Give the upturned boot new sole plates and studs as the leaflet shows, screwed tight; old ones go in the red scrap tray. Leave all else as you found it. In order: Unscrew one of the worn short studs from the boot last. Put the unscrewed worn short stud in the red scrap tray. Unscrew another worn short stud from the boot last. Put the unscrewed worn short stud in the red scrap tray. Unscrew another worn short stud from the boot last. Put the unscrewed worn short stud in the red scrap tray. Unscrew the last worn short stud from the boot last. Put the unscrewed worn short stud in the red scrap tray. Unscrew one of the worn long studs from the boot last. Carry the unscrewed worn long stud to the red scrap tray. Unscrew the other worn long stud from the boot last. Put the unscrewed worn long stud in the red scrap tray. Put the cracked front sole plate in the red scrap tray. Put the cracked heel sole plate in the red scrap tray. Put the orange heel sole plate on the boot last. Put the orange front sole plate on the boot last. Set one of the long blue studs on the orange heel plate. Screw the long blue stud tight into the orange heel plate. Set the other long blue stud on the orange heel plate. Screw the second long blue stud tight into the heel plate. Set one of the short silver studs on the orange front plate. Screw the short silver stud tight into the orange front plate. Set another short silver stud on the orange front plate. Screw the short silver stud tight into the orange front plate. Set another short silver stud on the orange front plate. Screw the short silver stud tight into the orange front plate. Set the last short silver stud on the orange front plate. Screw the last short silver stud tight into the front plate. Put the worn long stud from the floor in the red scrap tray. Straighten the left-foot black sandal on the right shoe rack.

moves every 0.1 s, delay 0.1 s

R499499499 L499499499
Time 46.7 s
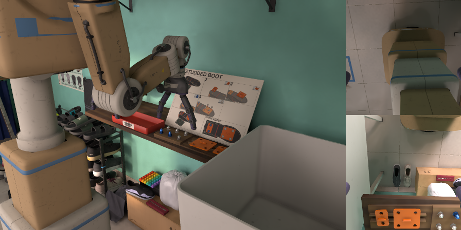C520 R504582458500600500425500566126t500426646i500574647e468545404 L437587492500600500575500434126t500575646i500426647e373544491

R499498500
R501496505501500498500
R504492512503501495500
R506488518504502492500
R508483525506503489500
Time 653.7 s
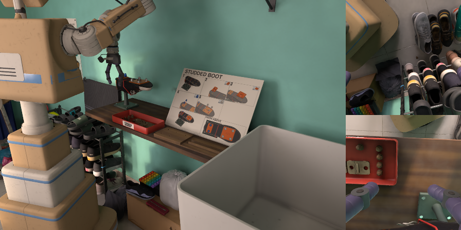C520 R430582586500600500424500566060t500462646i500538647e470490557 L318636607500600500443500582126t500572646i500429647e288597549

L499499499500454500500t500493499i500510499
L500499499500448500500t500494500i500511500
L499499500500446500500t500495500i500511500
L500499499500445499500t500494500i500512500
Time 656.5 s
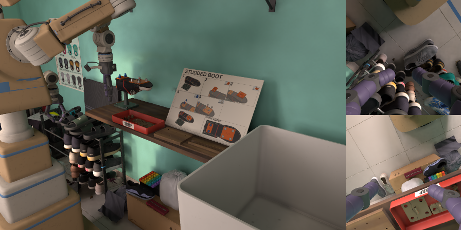C520 R433582522500600500466500594060t500462646i500538647e455490477 L346636595500600500401500485020t500519646i500482647e288597566

B476505428
B478505433
B480504439
B482503446
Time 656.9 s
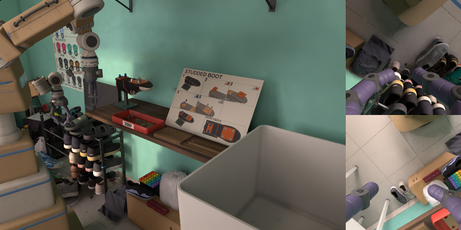C520 R425582495500600500487500599060t500462646i500538647e437490447 L356636585500600500400500507020t500519646i500482647e293597570

B485503457
B489502466
B493501476
B496501487
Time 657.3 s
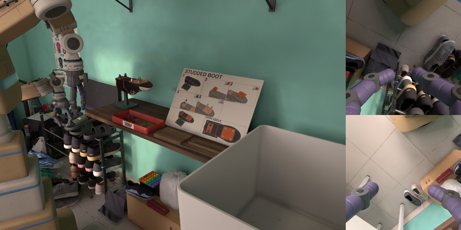C520 R418582481500600500499500600060t500462646i500538647e422490431 L360636579500600500402500519020t500519646i500482647e296597572

hold
hold
hold
hold
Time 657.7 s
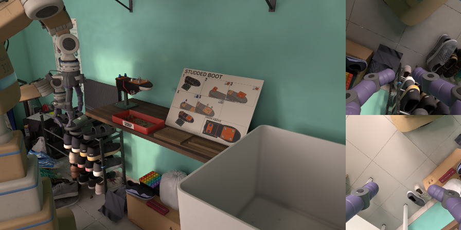C520 R416582477500600500503500600060t500462646i500538647e419490428 L361636577500600500403500523020t500519646i500482647e297597572

hold
R499500500 L499501500
R499504500e503510500 L499504500e501505499
R499507500e505518499 L499507500e502509499
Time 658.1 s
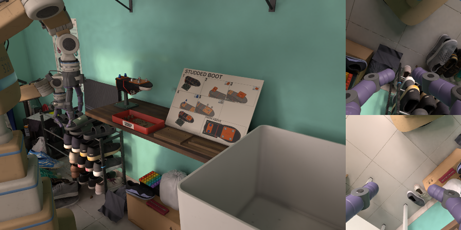C520 R416582477500600500503500600060t500462646i500538647e419490428 L361637577500600500403500523020t500519646i500482647e296597572

R499510499e505521499 L499510500e502513499
R499513500e504522500 L499513500e502515499
R498517500e504525500 L499516499e502518499
R498520500e505528500 L499520499e502521499
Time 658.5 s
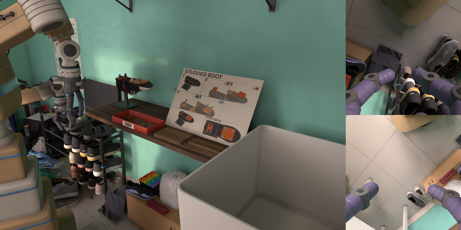C520 R416588477500600500503500600060t500462646i500538647e421498428 L361642577500600500403500523020t500519646i500482647e296602572

R499522500e505530501 L499522500e501522499
R499525500e506532501 L499525500e500522499
R499524500e506530501 L499524500e501521499
R499522500e505528501 L499523500e501521499
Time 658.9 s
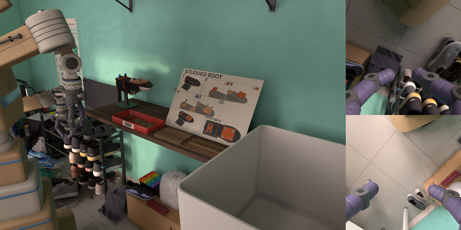C520 R416597477500600500503500600060t500462646i500538647e424511428 L361652577500600500403500523020t500519646i500482647e296611571

R499520500e504527501 L499521500500500500500e502521500
R499519500e504525501 L499519500e502521500
R499520500e504525501 L500519500e502521500
R499520500e504526501 L500520500e502521500
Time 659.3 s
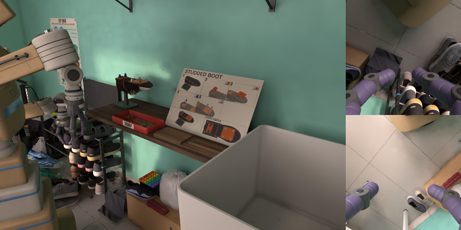C520 R416607477500600500503500600060t500462646i500538647e425522428 L361661577499600500403499523020t500519646i500482647e296620571

R499519499e503525501 L499519500e501521500
R498520500e504525501 L499519500e501521500
R498520500e504525501 L499520500e501521500
R499518500e503524501 L499519500e502521501
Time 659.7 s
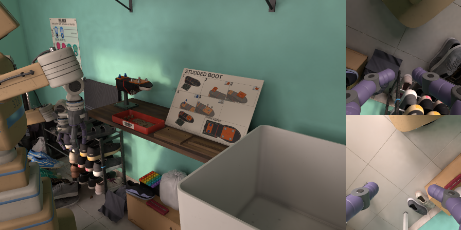C520 R416616477500600500503500600060t500462646i500538647e427533428 L361670577499600500403499523020t500519646i500482647e296629571

R499519500e504525501 L499520500e501522501
R499522500e504527502 L499522500e501522500
R499521500500500501500e504526502 L499521500e502521500
R499520500e504525501 L499520500e502521500
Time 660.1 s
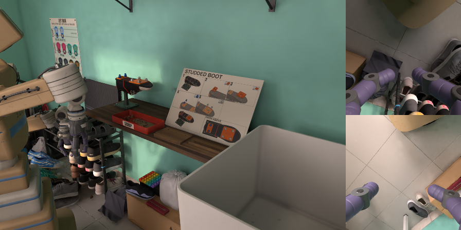C520 R416626477500600500503500600060t500462646i500538647e428544428 L361681577499600500403499523020t500519646i500482647e296638571

R499519500e504524502 L499519500e502521501
R499518500e504523502 L499519500500500500500e502521501
R499521500e504524502 L499521499e502522500
R499521500e504523502 L500521500e502522501
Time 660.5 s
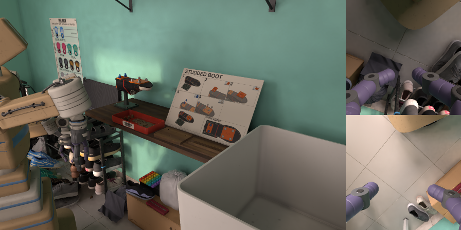C520 R415634477499600500503500600060t500462646i500538647e430554428 L361689577499600500403499523020t500519646i500482647e296647571

R499520500e504522502 L500520500e502522501
R499520500e504523502 L499520500e501521501
R499520500e504522502 L499520500e501521500
R499520500e504522502 L499521500e501521500
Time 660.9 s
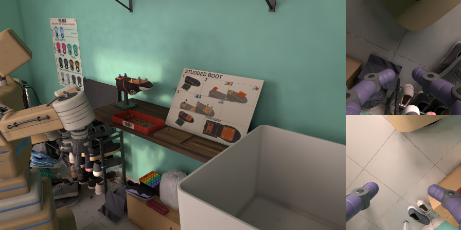C520 R415643477499600500503500600060t500462646i500538647e431564429 L361698577499600500403499523020t500519646i500482647e296657572

R499519500e504522502 L499520500e501521501
R499520500e504523502 L499520500e501521501
R499520500e504522502 L500520500e502521501
R499520499e504522502 L499520500e502521501
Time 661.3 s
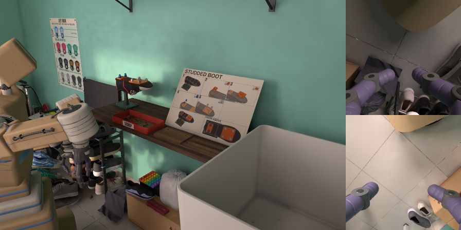C520 R415652477499600500503500600060t500462646i500538647e433573429 L361707577499600500403499523020t500519646i500482647e296666572

R499519499e504522502 L499519500e501521501
R499519500e504522503 L500519500e502521501
R500519500e505522503 L500520500e502521501
R499520500e505523503 L499521499e501521501
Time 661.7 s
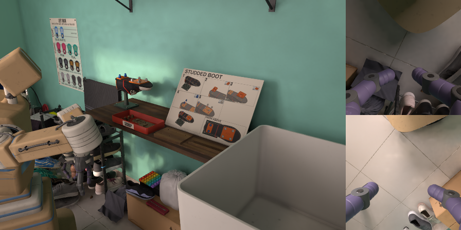C520 R415662477499600500503500600060t500462646i500538647e435582430 L361717577499600500403499523020t500519646i500482647e296674572

R499521500e505523503 L499520499e501521501
R499521500499500501500e505523503 L500518500e502520501
R499523500499500502500e506525503 L500519500e502520501
R499526500499500502500e507528503 L500520500e501521501
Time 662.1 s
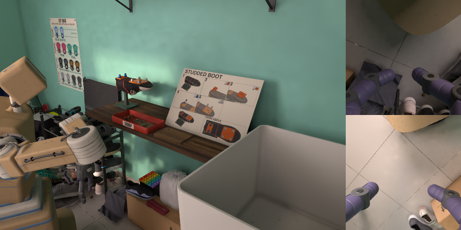C520 R415672477498600499503501600060t500462646i500538647e437591431 L361726577499600500403499523020t500519646i500482647e296683573

R499525499499500502500e507528503 L500519500e501521501
R498522499499500503500e506526503 L500516500e502521501
R498518500499500502500e505522502 L500513500e503521501
R499514500499500501500e504518502 L500510500e502516501
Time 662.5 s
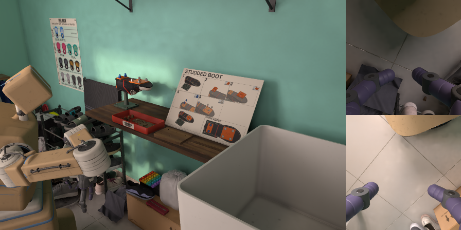C520 R415682477494600498503503600060t500462646i500538647e439602432 L361734577499600500403499523020t500519646i500482647e296692573

R499509500499500501500 L500506500e501510501
R499504500 L500503500e501504500
hold
L500500500500500499500
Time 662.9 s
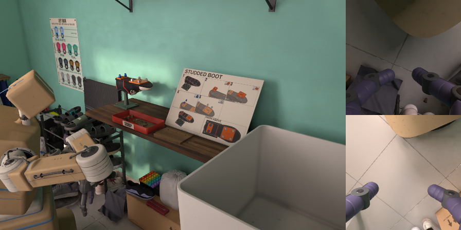C520 R415686477493600497503504600060t500462646i500538647e441608433 L361736577499600500403499523020t500519646i500482647e296697574

hold
L499499500500500500500
hold
R499502499 L499502500
R498509500500500501500e499498500 L498509500e501508499
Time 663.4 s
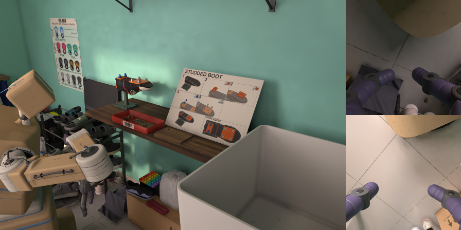C520 R415686477493600497503504600060t500462646i500538647e441608433 L361736577500600500403500523020t500519646i500482647e296697574

R484514522505492504500e490470516 L498517499500500501500e501517500
R471518539507482504500e474442545 L498522499e501521500
R501526499498500500500e460439531 L499524500e500521501
R521530468493513500500e454456521 L500522501e501521501
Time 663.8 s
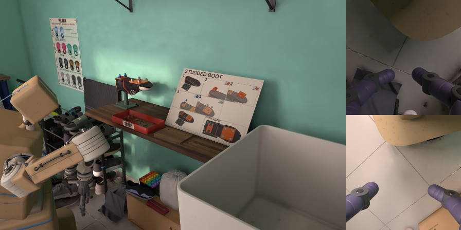C520 R408694486490599499489500599060t500461646i500538647e436596442 L360745577499600500403499523020t500519646i500482647e296702574

R514522476496510502500e473486510 L502514500500500499500e503521502
R503509494e493502505
Re502504500 L501500500
L500499500
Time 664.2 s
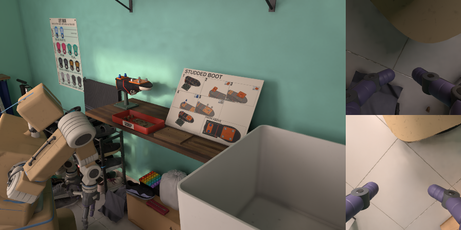C520 R414702477489599495502506600060t500461646i500538647e424586448 L361750577500600500403500523020t500519646i500482647e296710575

hold
hold
hold
Lt500507502i500493502
Lt500520505i500476505
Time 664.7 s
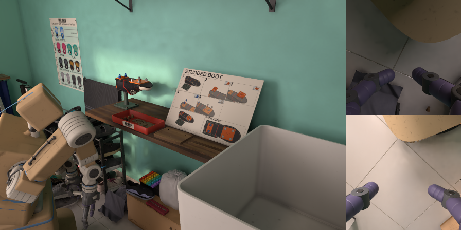C520 R414702477488599494502506600060t500461646i500538647e424586448 L361750577500600500403500523020t500519646i500482647e296710574

Lt500542503i500459503
Lt500545499i500457499
Lt500534495i500465495
Lt500517496
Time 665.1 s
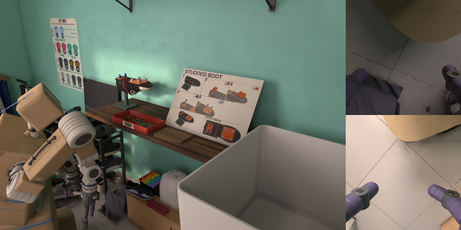C520 R414702477488599494502506600060t500461646i500538647e424586448 L361750577500600500403500523107t500564649i500440650e296710574

Lt500507498
hold
hold
L499501509505501500500t500495500i500504500
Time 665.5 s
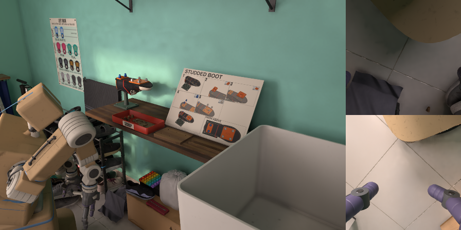C520 R414702477488599494502506600060t500461646i500538647e424586448 L361750577500600500403500523126t500575646i500426647e296710574

L498504518510501501500t500487500i500512500
L498506523512501501500
L498506523512502501500t500490499i500511499
L497506525513502501500t500493500i500511500
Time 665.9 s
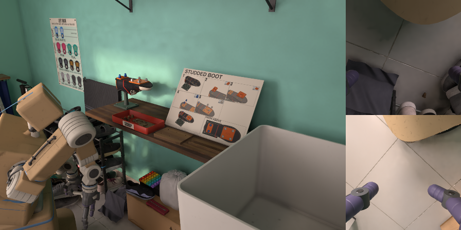C520 R414702477488599494502506600060t500461646i500538647e424586448 L361752585498599514403495524108t500563646i500438647e296709582

L497506525513502501500t500495500i500511500
L498506524513502501500t500495500i500512500
L498505523512502502500t500494500i500511498
L498505521511501501500t500493500i500512494
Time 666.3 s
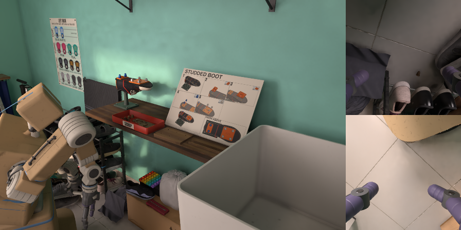C520 R414702477488599494502506600060t500461646i500538647e424586448 L360755595498595531404489525090t500556646i500449647e297707595

L498504518509501501500t500492500i500513488
L499502511505501501500t500492499i500512486
L499500504502500500500t500492496i500510490
R500499499 L499499500t500492492i500510495
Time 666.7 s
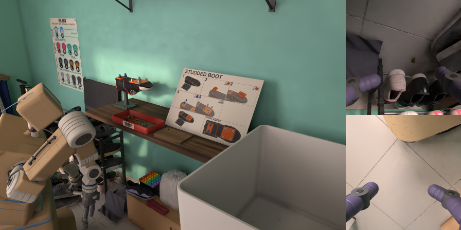C520 R414702477488599494502506600060t500461646i500538647e424586448 L359757603497590543404484525061t500545646i500468634e299705603

Lt500491489i500510498
Lt500488488i500506500
Lt500490492i500505500
L500499499t500493496i500504500
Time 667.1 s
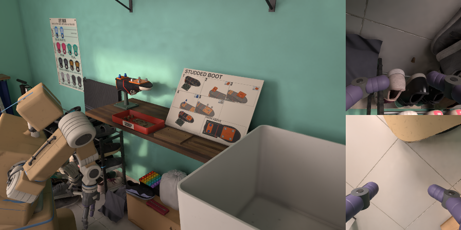C520 R414702477488599494502506600060t500461646i500538647e424586448 L359757603497590543404485525038t500532633i500477631e299705603

L501499498t500495499
Lt500495500
Lt500493500
Lt500496499i500503499
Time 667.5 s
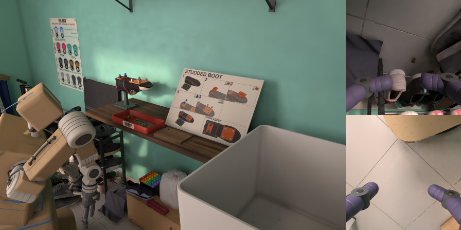C520 R414702477488599494502506600060t500461646i500538647e424586448 L359757602497590543404485525027t500525631i500481631e299705603

Lt500494497i500509496
Lt500499499i500504499 B501502495
Lt500495497i500508496 B505508481
Lt500500501i500495502 B511517464
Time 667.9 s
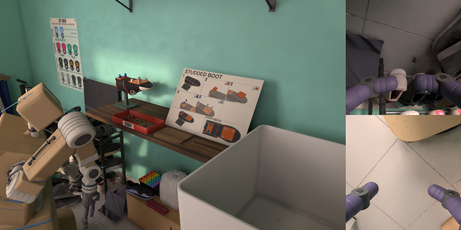C520 R414702476488599494503506600060t500461646i500538647e424586447 L361757603497590543405485526016t500520629i500486629e300705603

Li500494502 B517524450
Lt500502502 B520527441
B519527441
B517524446
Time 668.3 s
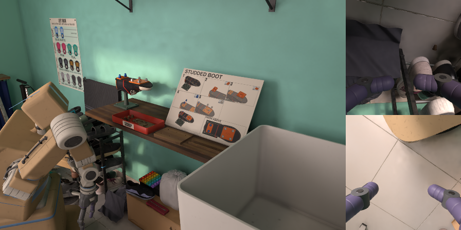C520 R412702475488599496518506598060t500461646i500538647e419587445 L379757608504590543410485540021t500519630i500482630e316705616

L499498500 B513519459
B508511477
hold
hold
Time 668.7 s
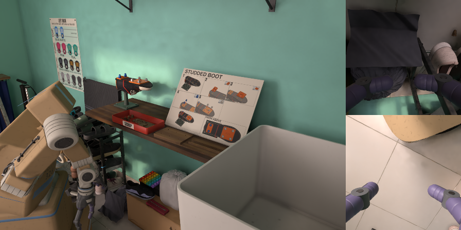C520 R411702474487599497528506596060t500461646i500538647e413586443 L391757609508590542414485549022t500520630i500481630e332705625

hold
hold
L491505505
L482511510501500500500
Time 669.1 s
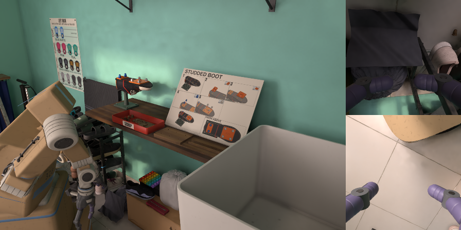C520 R411702474487599497528506596060t500461646i500538647e413586443 L391757609508590542414485549022t500520630i500481630e333705625

L475516514
L473518517501501499500
L471520517501501499500
L470521517
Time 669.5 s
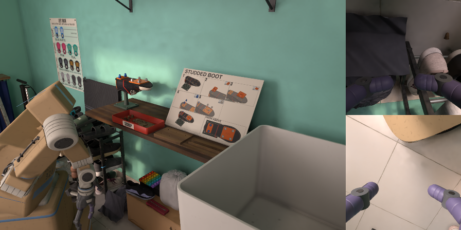C520 R411702474487599497528506596060t500461646i500538647e413586443 L380764616509589544414484549022t500520630i500481630e328698634

L470521517501500500500
L470520517
L473519515500500500500
L474520515500500500500
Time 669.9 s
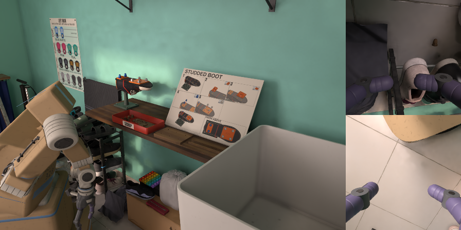C520 R411702474487599497528506596060t500461646i500538647e413586443 L367773624510588546415484550022t500520630i500481630e334689646

L478521515
L482524518501500501500
L487526519
L493530520501500500500
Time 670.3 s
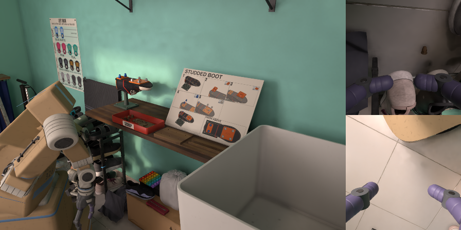C520 R411702474487599497528506596060t500461646i500538647e413586443 L359783631511587547415484550022t500520630i500481630e353685650

L498532521501500500500
L503534517
L503533517500501500500
L502532520501501499500
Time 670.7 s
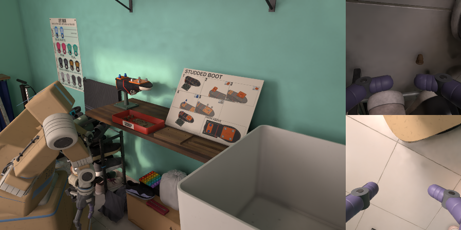C520 R411702474487599497528506596060t500461646i500538647e414587443 L357798641511587549415483549022t500520630i500481630e361688646

L500497499500500500500 B500500500
hold
hold
hold
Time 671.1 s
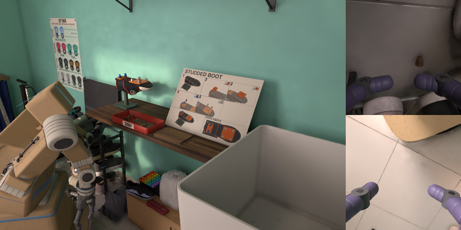C520 R411702474487599497528506596060t500461646i500538647e413587443 L357799642511586549415482549022t500520630i500481630e361689644

hold
L500499500
Le496500501
hold
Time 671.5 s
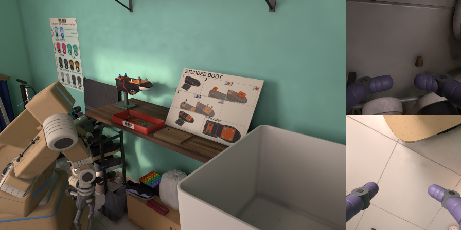C520 R411702474487599497528506596060t500461646i500538647e413587443 L357799642511586549415482549022t500520630i500481630e361689644

Le491500503
hold
hold
hold
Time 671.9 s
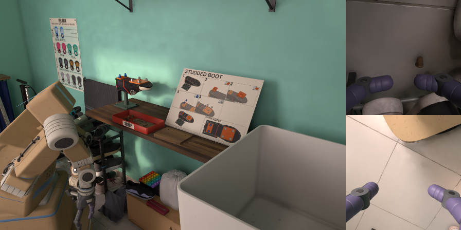C520 R411702474487599497528506596060t500461646i500538647e413587443 L357799642511586549415483549022t500520630i500481630e358689645

hold
hold
hold
Le495500501
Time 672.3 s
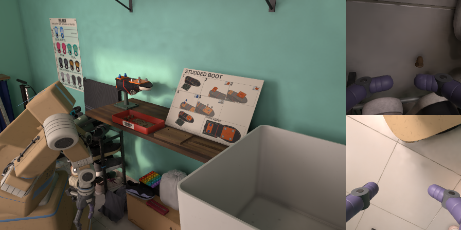C520 R411702474487599497528506596060t500461646i500538647e413586443 L357799642511586549415483549022t500520630i500481630e358689645

Le484501504
Le475501505
Le472502503
Le472502500
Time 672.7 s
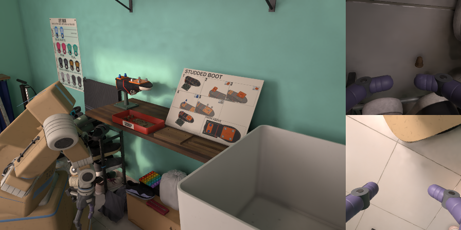C520 R411702474487599497528506596060t500461646i500538647e413587443 L357799642510586549415482549022t500520630i500481630e352689647

Le472503498
Le472504496
Le472505494
Le473505492
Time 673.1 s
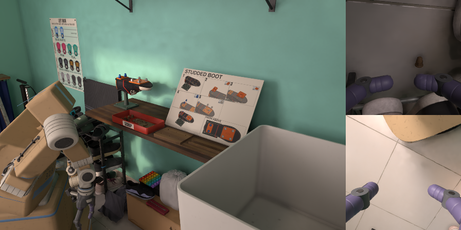C520 R411702474487599497528506596060t500461646i500538647e413586443 L357799642510586549415482549022t500520630i500481630e340690646

L500499499e473506489
Le473507486
Le473507484
Le472507481
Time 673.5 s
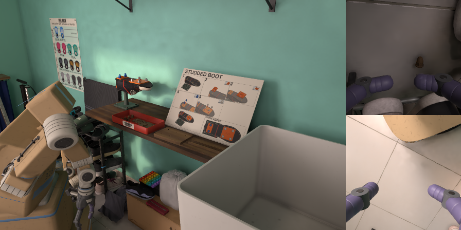C520 R411702474487599497528506596060t500461646i500538647e413586443 L357799642510587549415482549022t500520630i500481630e329692642

L500498500e473508477
Le479506480
L500499500
L500499500
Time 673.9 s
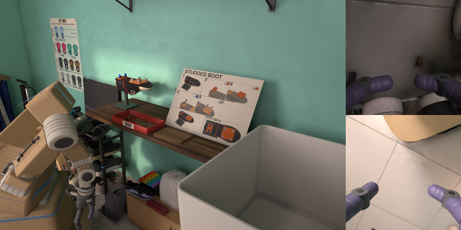C520 R411702474487599497528506596060t500461646i500538647e413586443 L357799642510587549415482549022t500520630i500481630e318695634

hold
hold
L499507506
L499515513
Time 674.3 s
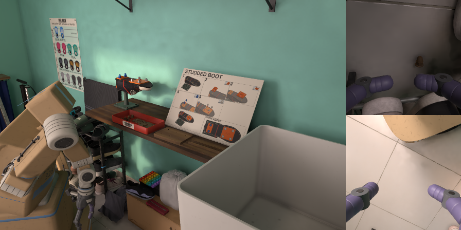C520 R411702474487599497528506596060t500461646i500538647e413586443 L357799642511586549415483549022t500520630i500481630e317695634

L498521519500501499500
L497523523
L496520525
L497514522
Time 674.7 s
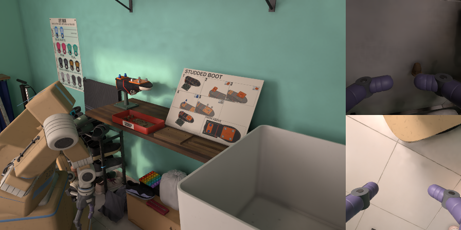C520 R411702474487599497528506596060t500461646i500538647e413586443 L356809651512586549415483550022t500520630i500481630e320698631

L498508517500500499500
L498503509
L499500504
hold
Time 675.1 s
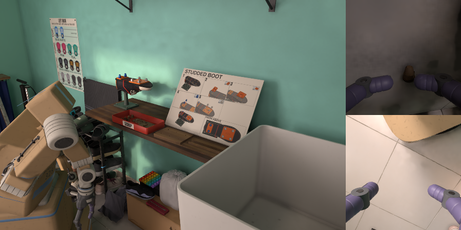C520 R411702474487599497528506596060t500461646i500538647e413586443 L355813657513586549415484550022t500520630i500481630e322700630

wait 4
L500498501
hold
hold
hold
